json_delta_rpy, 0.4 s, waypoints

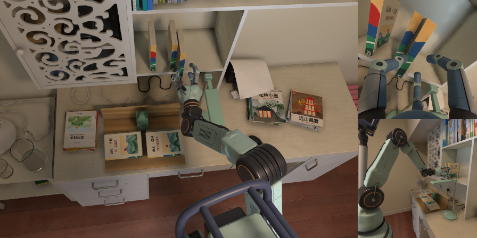R 647 3 428, 95 -29 -6, -29 -96 1, 45, tips 0 -31 147, 26 15 146, -26 15 146. Base. Camera 33 375 1457, 38 -23 -90, -37 -92 8

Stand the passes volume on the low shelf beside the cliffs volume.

{"arm": {"position": {"x": 4.5, "y": -13.5, "z": 4.4}, "rotation": {"roll": 1.8, "pitch": 4.8, "yaw": -5.8}, "thumb": {"thumb_x": 0.0, "thumb_y": -0.6, "thumb_z": 0.0}, "index": {"index_x": 0.0, "index_y": 0.6, "index_z": -0.7}, "middle": {"middle_x": 0.0, "middle_y": 0.1, "middle_z": -0.1}}, "base": {"forward": 0.0, "left": 0.3, "turn_left": 0.0}}
